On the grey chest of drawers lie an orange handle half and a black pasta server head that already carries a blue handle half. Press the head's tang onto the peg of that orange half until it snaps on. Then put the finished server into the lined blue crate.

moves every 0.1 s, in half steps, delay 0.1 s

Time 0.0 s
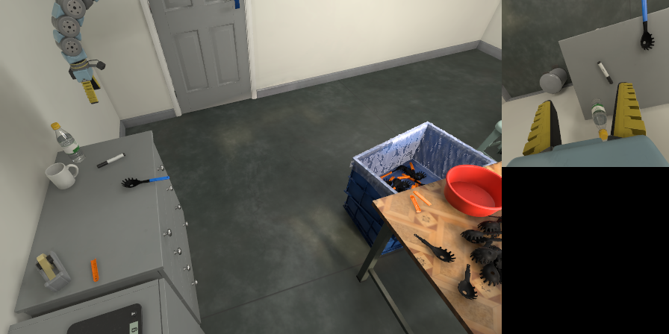C547 R325657511500600500530500405092e359557542

hold
B501500505
B504500518
B508500535
B511500550
B513499559
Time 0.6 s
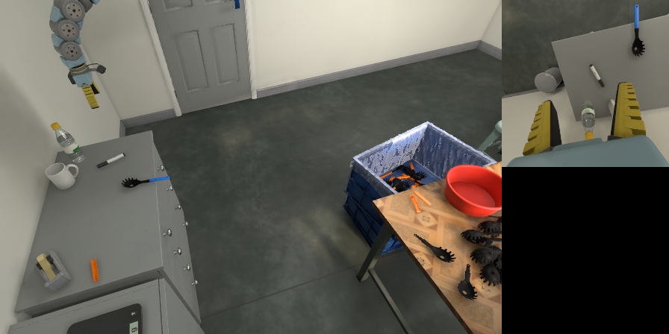C547 R330657498500600500537500407092e361557534

B515498564
B515498563
B513497557
B510497547
B506499532
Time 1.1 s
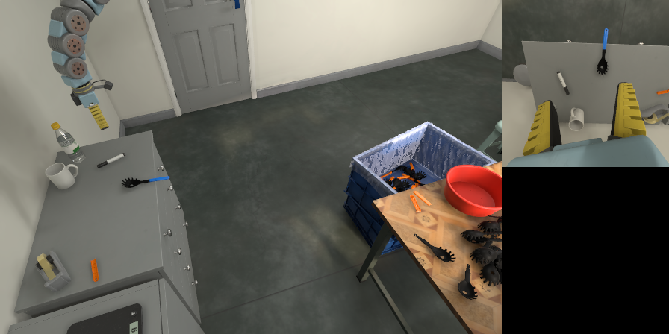C547 R351657463500600500558500418092e372557504

B502499514
hold
hold
hold
hold
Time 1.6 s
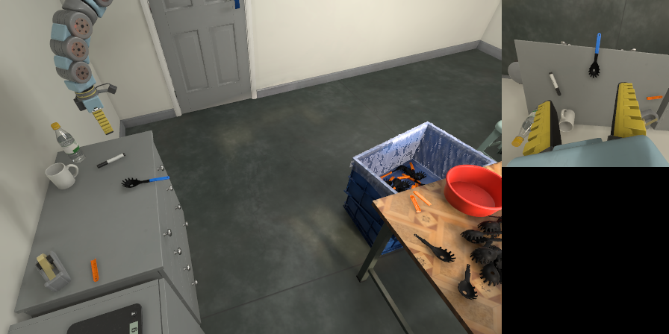C547 R355657457500600500561500421092e376557497

hold
R512490495503504497460
R526476490506510492460
R540464484508518488460
R550456483510526485460
R557452482511530482500e506496495
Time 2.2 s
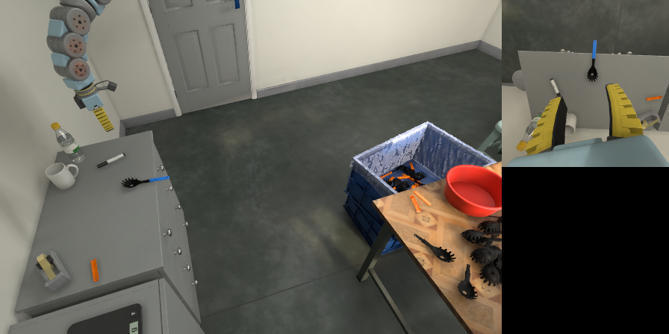C547 R360652455505600503554500416058e378555495

R556452481509530481500e500504503
R547458486508526482500
R540464487506520486500
R531472493505512487500
R524480494503506489500
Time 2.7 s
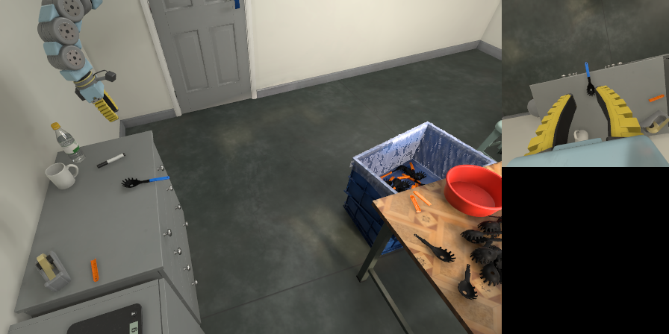C547 R374640451521598507532500405037e379551494

R513490496
R509496497500502497500e500508503
hold
R500498500
hold
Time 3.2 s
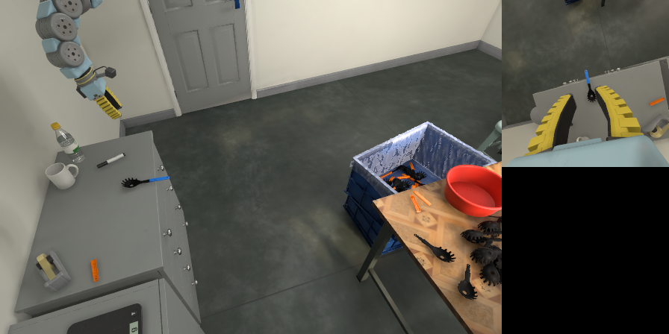C547 R378637450526596508529500404037e379552494

hold
hold
R500504500e500504500
R500510500e500510500
R500518500e501518499
R500526500
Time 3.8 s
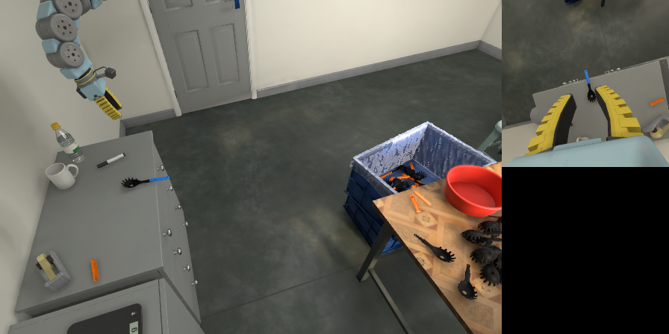C547 R378638450526596508529500404037e379553494

R501532501e501530499
R499538499e500540500
R501548501e501548499
R500548500e501546499
R500544500e501546499
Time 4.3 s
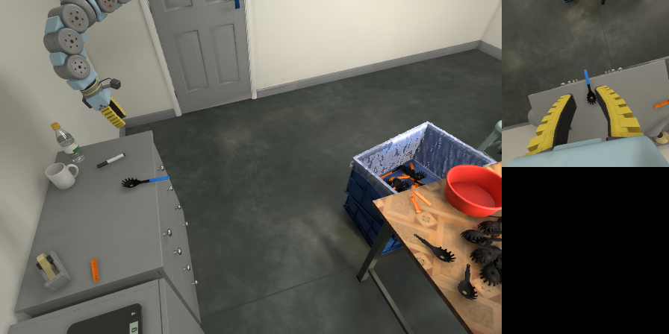C547 R378648450526596508529500404037e379563494

R500544500e501546499
R500540500e501540499
R500538500e501538499
R500538500
R500522500e501522499
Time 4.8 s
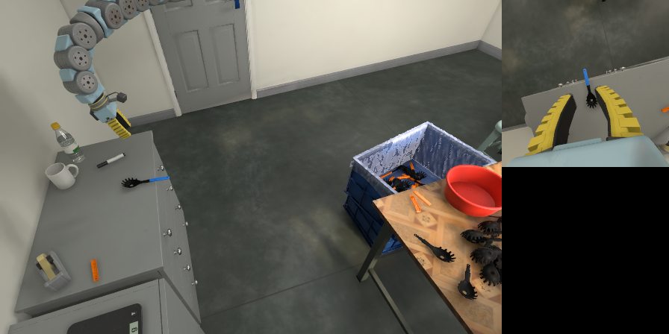C547 R378661450526596508529500404037e379575494

R499526499e501530499
R499542501e500544500
R501536501e501536499
R500534500e501534499
hold
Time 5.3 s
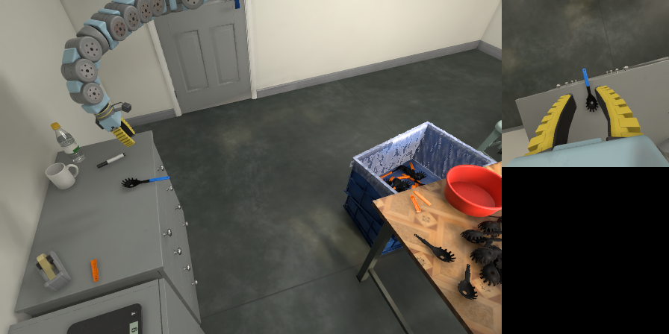C547 R378669450526596508529500404037e379584493

R500506500e501506499
R499518499500500500500e500520500
R501540501e500542500
R501546501e500548500
R499540499e500542500
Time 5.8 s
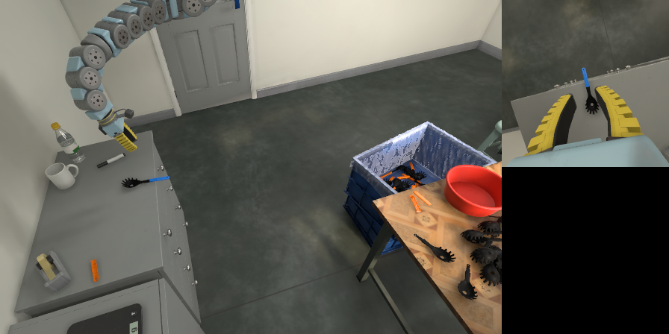C547 R378676450526596508529500404037e379591494

R499540499e500542500
R500544500e500544500
R501542501e501540501
R500540500e501538501
R500544500e501544499
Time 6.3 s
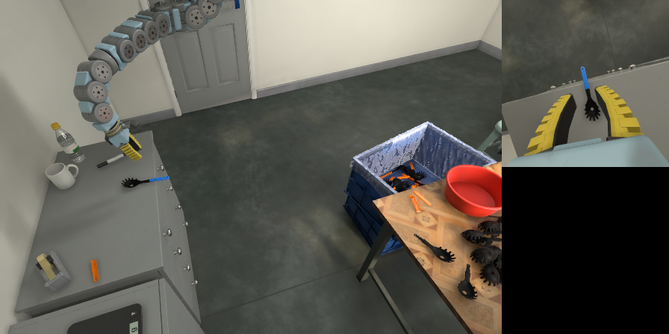C547 R378689450526596508529500404037e379603494

R500544500e500546500
R500544500e500544500
R500544500e501542499
R500544500e500544500
R500542500e501544501
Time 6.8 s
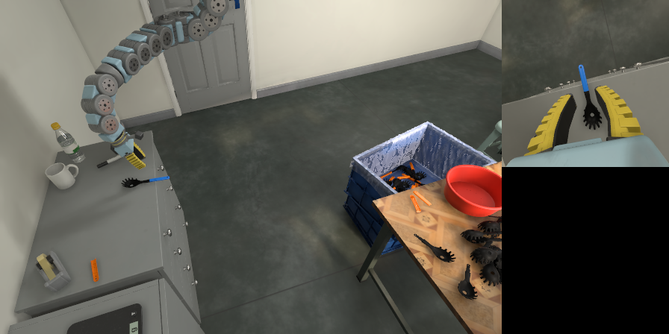C547 R378701450526596508529500404037e379615493

R500544500e500544500
R500542500e501542499
R500540500e500540500
R500536500e500538503
R500532500e500534503
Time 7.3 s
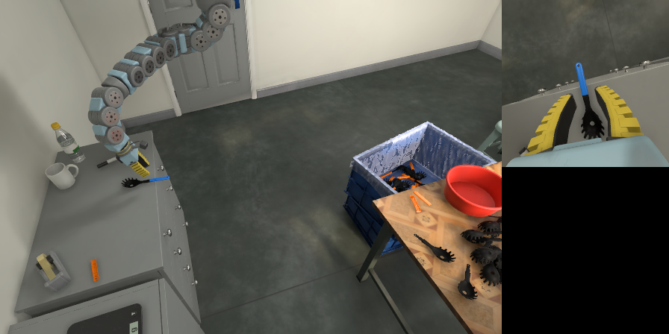C547 R378713450526596508529500404037e379627494

R500524500
R500516500e500518500
R499510499
hold
hold
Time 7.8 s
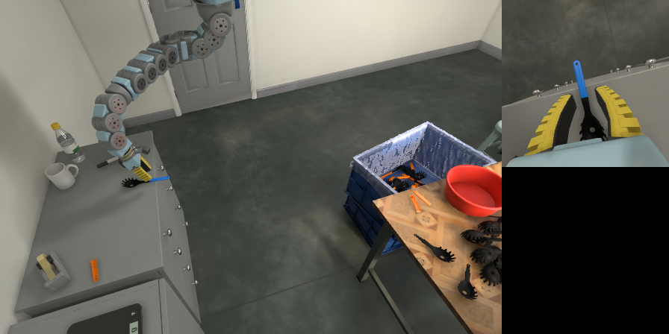C547 R378719450526596508529500404037e379634494

hold
hold
R501520504500502500495
R500540508500504500500
R501554510
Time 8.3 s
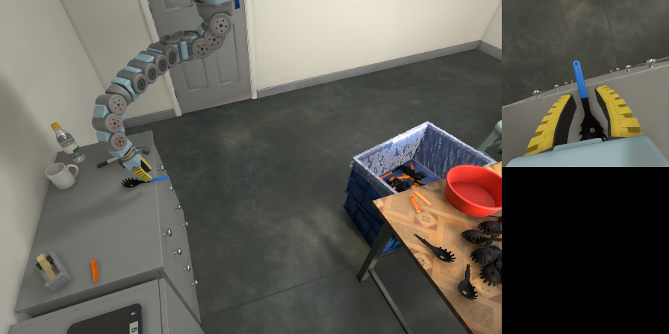C547 R378721450526596508528500404036e379635494

R501558507500502500500
R500542503
R500520503
R499516501499500501490
R500516503499500501490
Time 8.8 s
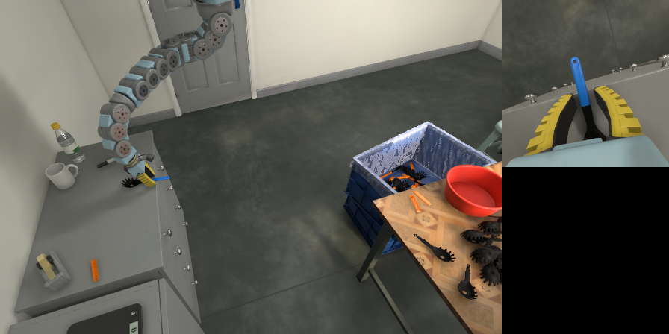C547 R378730451527596508527500404034e379641494

R500516503500500500490
R500516503500500500490
R500516503500500500490
R498518504500500500490
R500514503500500500490
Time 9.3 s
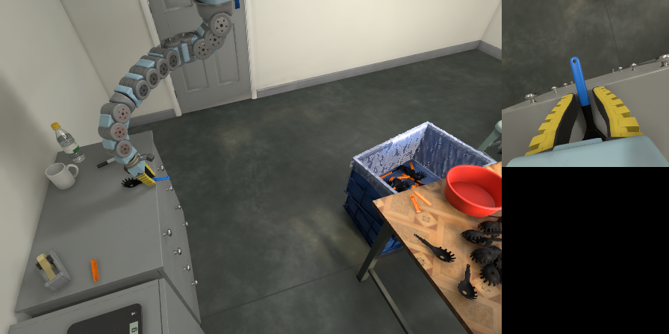C547 R378730451526596508527500404027e379641493

R498504504500500500492
R500486506500500500486
R500448506
R500416500e498442515
R497414500e495470524
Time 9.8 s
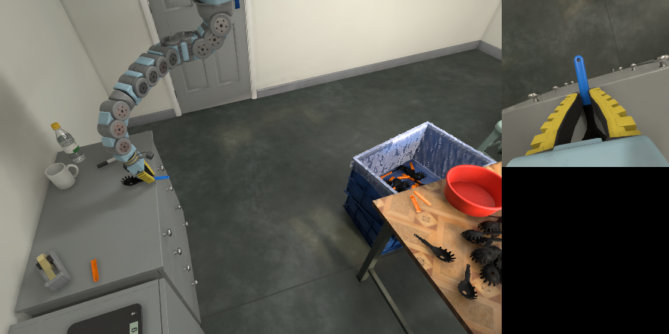C547 R378725452526596508527500404011e379636494

R500430500
R501446499
R500462500e495490510
R500478503
R500488500
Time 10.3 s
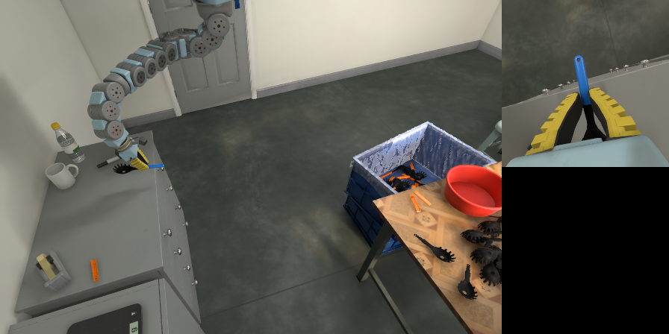C547 R378708452526596508527500404010e379629499

hold
R500500500
hold
hold
R497514500
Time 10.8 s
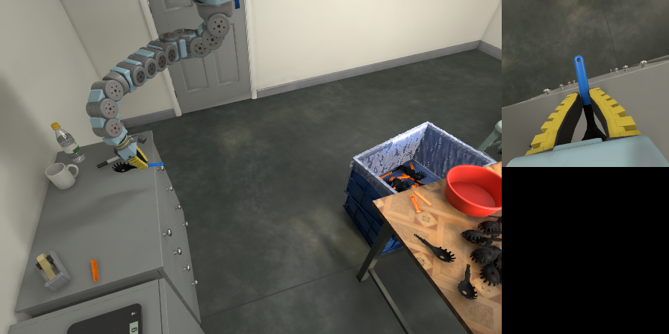C547 R378706452526596508527500404010e378629499

R494532497
R493544496
R490552493
R488554492
R490556493
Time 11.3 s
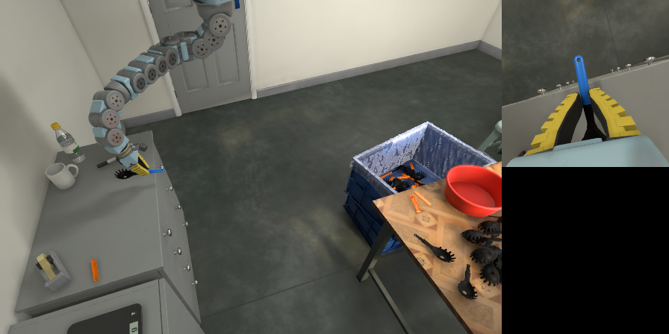C547 R376717451527596508527501404010e378635496

R496556496
R497552497
R497534497
R497516497499502501530
R499506499
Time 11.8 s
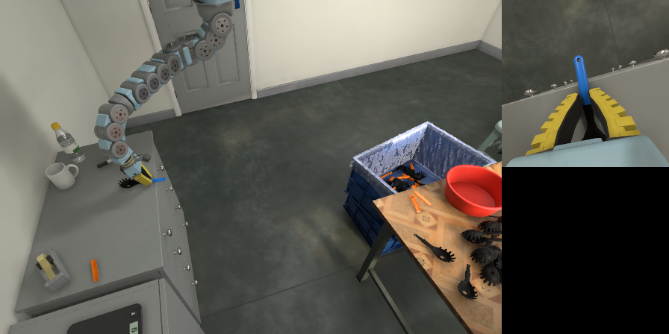C547 R375729450527596508527501404010e378645493

R500502500
hold
hold
hold
hold
hold
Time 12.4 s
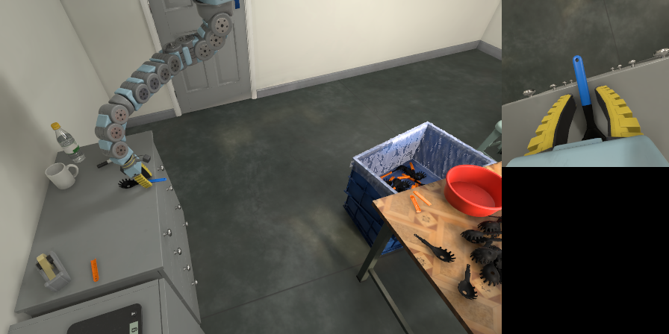C547 R375730450526596507526500403037e378645493

hold
R500502497497502511495
R500504497494504522500
R499504501493506525500
R497508503495506524500
R497510503497504514500
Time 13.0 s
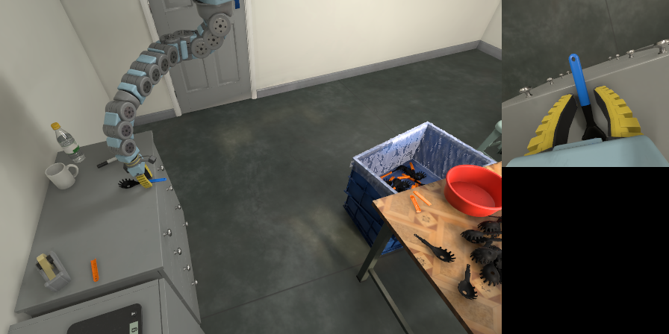C547 R375731449511599503523500403033e383637494

R497512503498502504490
R497512503500500500490
R497514503501500499490
R496514504500500500490
R496512504500500500477
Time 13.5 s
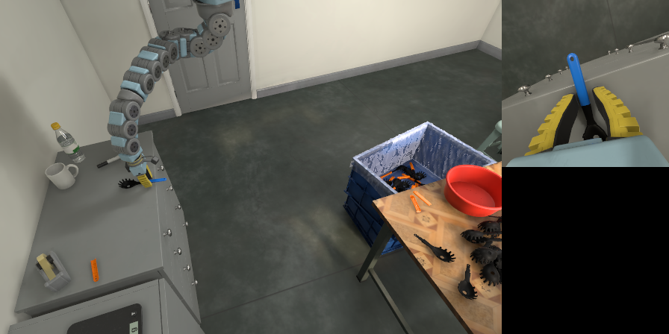C547 R375731449506600502522500402026e386634494

R496502504
R500482503
R500448503
R500420497e499454520
R500426497e493476525
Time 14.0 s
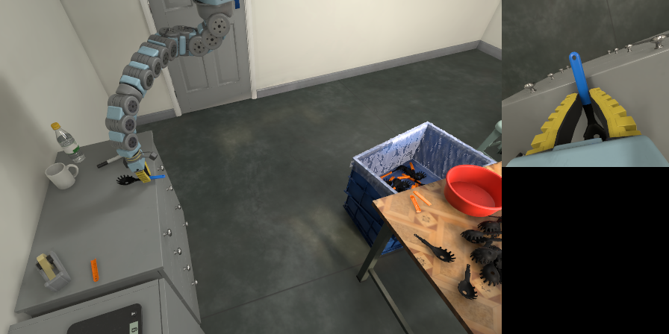C547 R374723450506600502522500402011e386631495

R500446500500500497500e488496525
R500468500e488508517
R500484500e493510507
hold
R500498500
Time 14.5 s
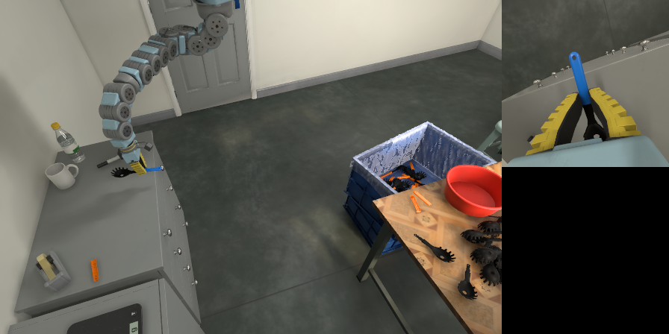C547 R374712450507600501522500402011e385628501

hold
hold
hold
B503499503
B509497508
B517494513
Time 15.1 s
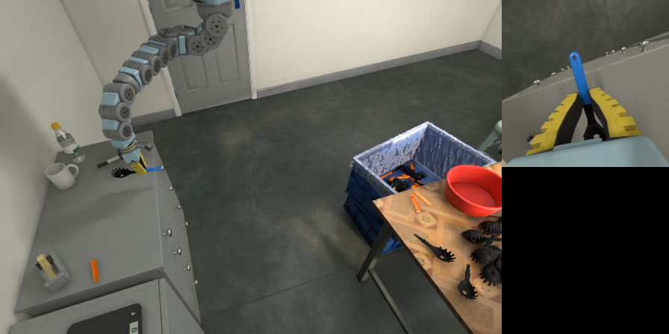C547 R375712449507600501523500403011e384628500

B523491519
R497500500 B529488524
B535486529
B541483534
B545479538
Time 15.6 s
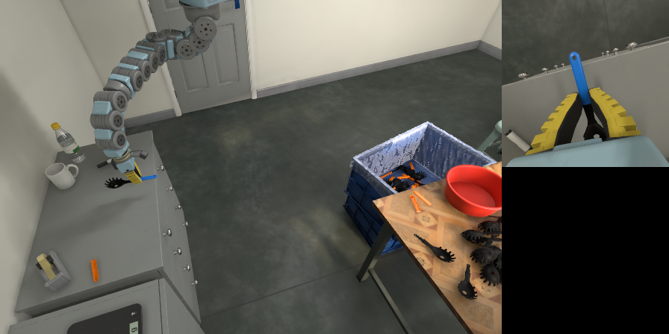C547 R372712435507600502531500405011e378628489

B549475541
B552472544
B554468547
B556464550
B556462551
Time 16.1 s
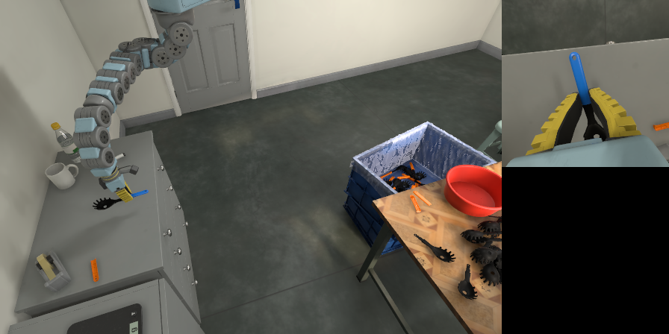C547 R369712413506600503547500412011e367628467

B555459551
B554456551
B552454551
B549453550
B545454549
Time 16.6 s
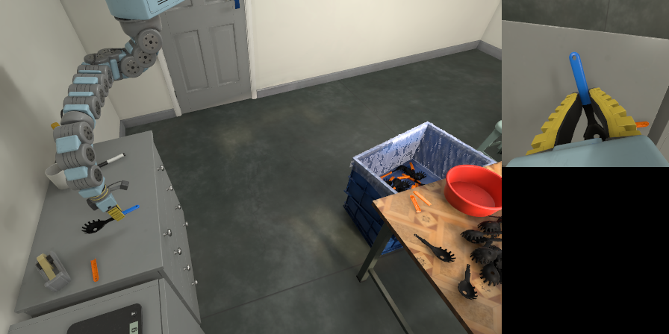C547 R367712392505600504564500423011e354628444

B541455546
B536456543
B531458540
B527462536
B524466532
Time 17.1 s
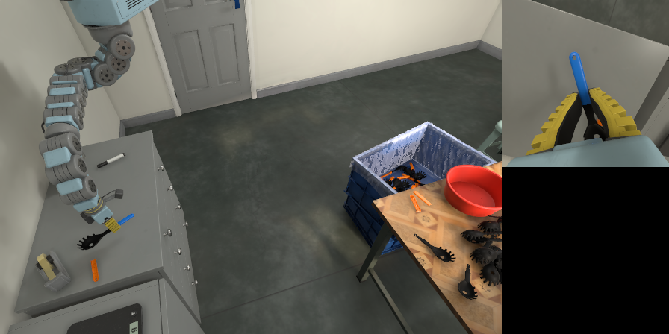C547 R367712381505600505576500435011e346628429

B519470527
B514475522
B511481517
B507488512
B503494506
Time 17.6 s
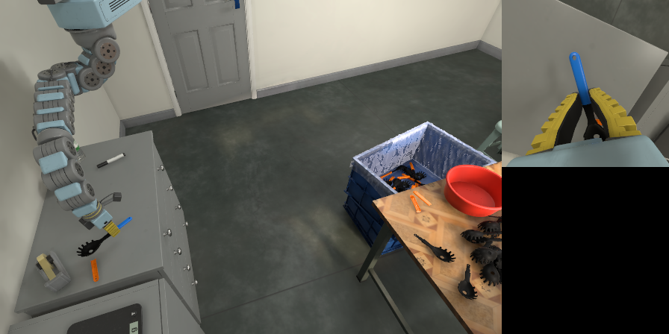C547 R367712377504600506581500442011e341628422

hold
hold
hold
hold
R500502494500516500500e494518500
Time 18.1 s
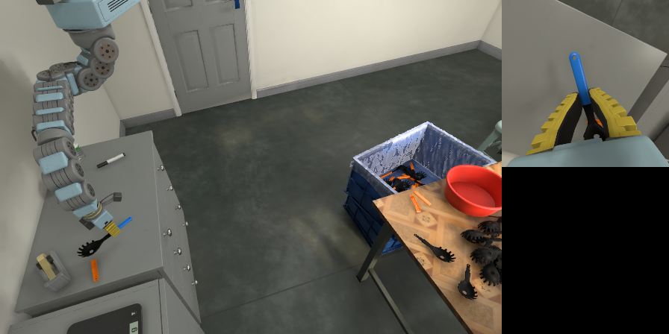C547 R368712377504600506582500442011e341628421

R500504488500536500500
R502506484500558500500
R504506478498572500500e500504494
R502508480498578500500
R502510484500580500500
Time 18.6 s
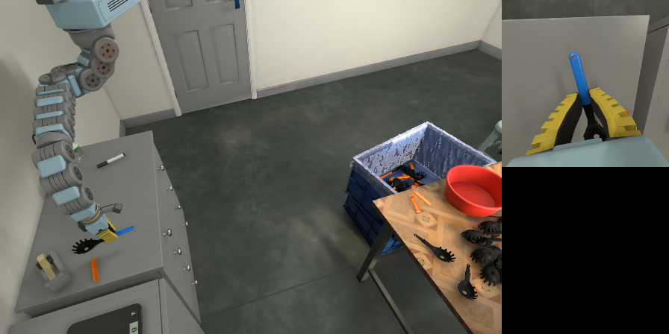C547 R368714373506600503545500411011e341631420

R500506482500576500500
R500504482498574500500
R500502484498574500500e498510502
R502504484500576500500
R500508486500576500500e504510498
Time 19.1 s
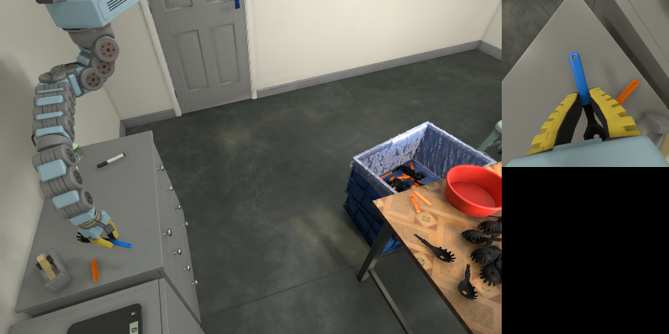C547 R368715368507600498473500404011e342630418

R500504482498574502500e510508498
R500504484498568500500e512498494
R502504482500562500500e516488488
R500504482500550500500e516492486
R502506490500536500500
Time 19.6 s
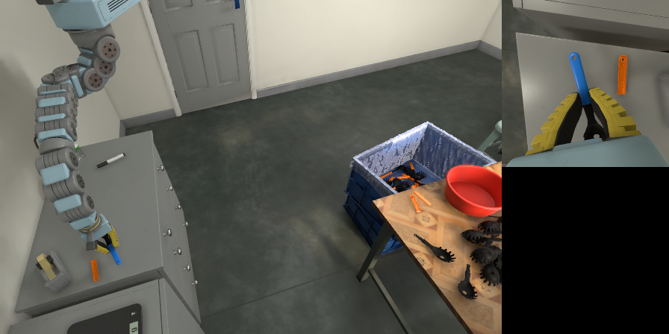C547 R368717363504600495420500440011e344631416

R498504494500522500500
R500502492
hold
R500502498500500502500
R498500500
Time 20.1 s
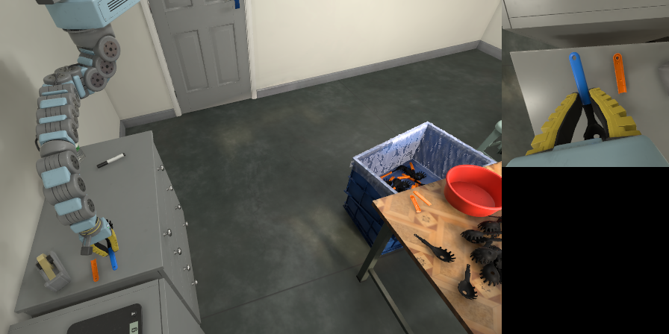C547 R368718361504600494413500451011e346630414

hold
hold
R490502498
R476506492
R456508489
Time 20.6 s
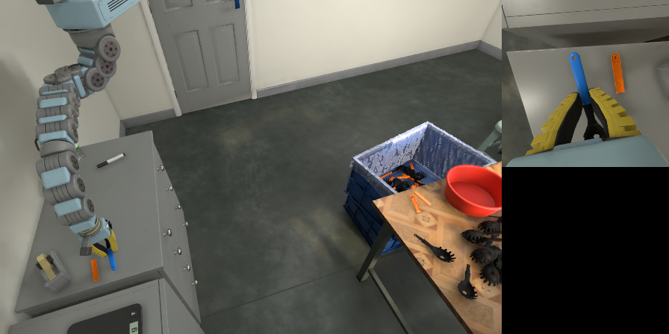C547 R367718361503600494413500451011e346630414

R440512485500502500500
R434516485
R442516489
R462518493498500500500
R478522496
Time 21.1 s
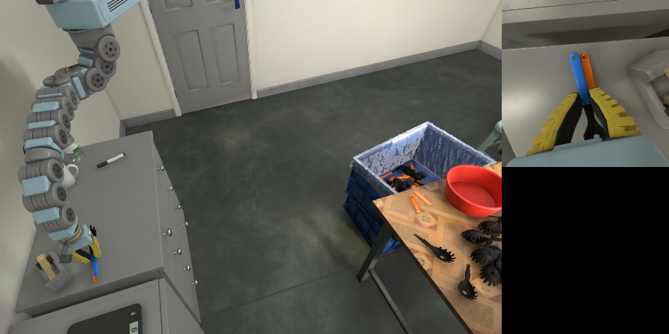C547 R351722357503600494412500452011e337633412

R492518498
R500510498
hold
R500500500
hold
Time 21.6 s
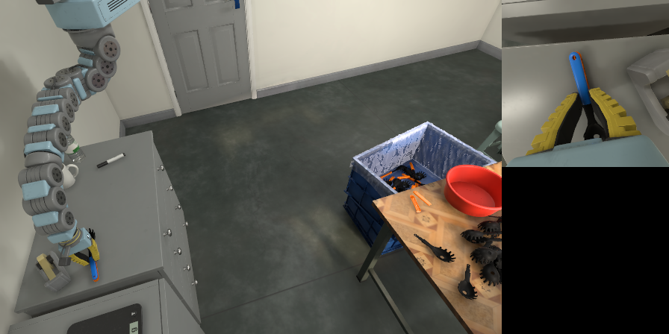C547 R349726357503600494412500452011e335636411

hold
R500500498
R500502496
R498504496
R498506496
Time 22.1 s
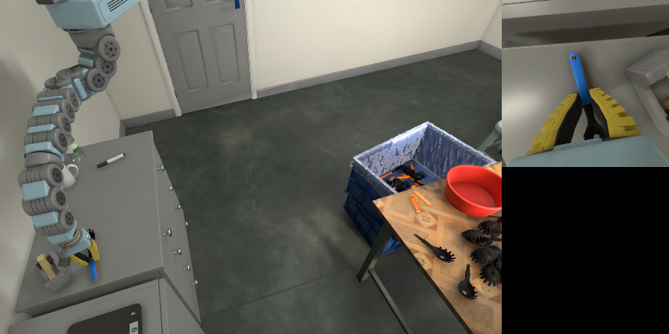C547 R349726356503600494412500452011e335636411

R500506498
R500506500
R500508502
R500508502
R500508500
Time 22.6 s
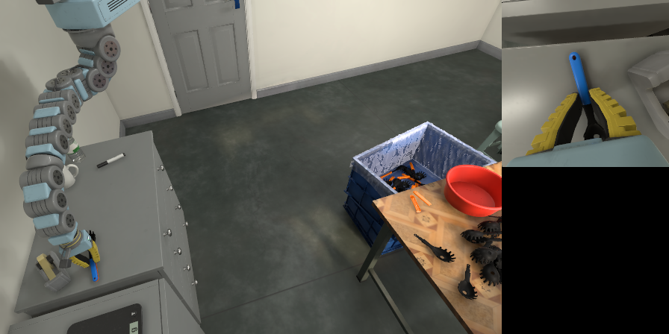C547 R349728356503600494412500452011e335638411

R500510500
R500514500
R500518502
R500522504
R500522506
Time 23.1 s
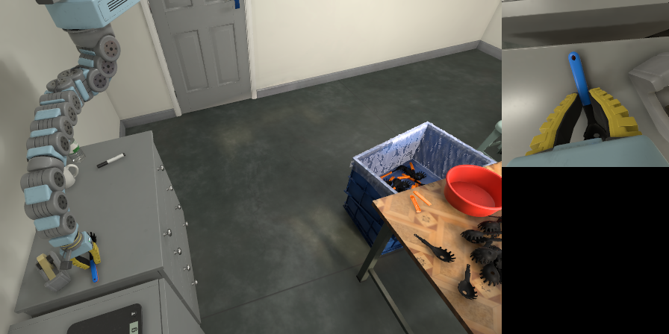C547 R349729355503600493412500452013e336640411

hold
hold
hold
R502504506
R502490506
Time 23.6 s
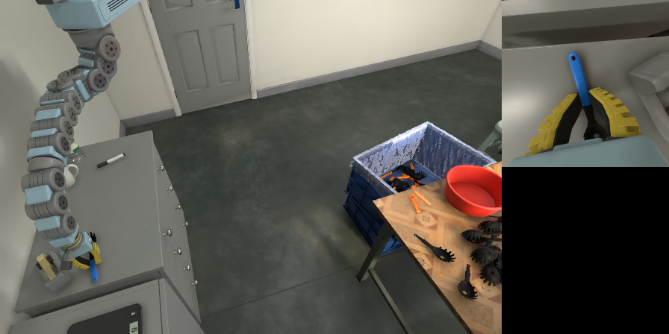C547 R349729356503600493412499452013e336640411

R500482504
R500470500e492484506
R500448508
R498436520
R496444524e482462526
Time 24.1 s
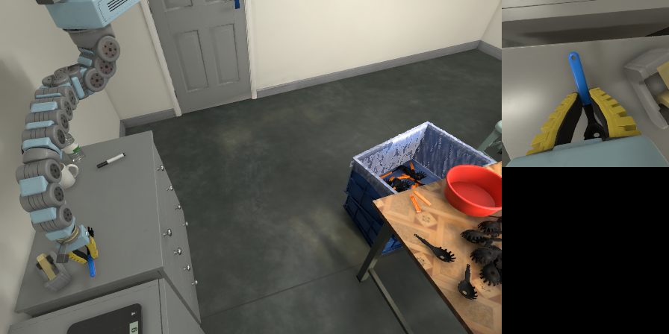C547 R349720358503600493412499452011e335634412

R498460524e478496526
R500478520e482508518
R500490508e492504506
Re498500500
hold
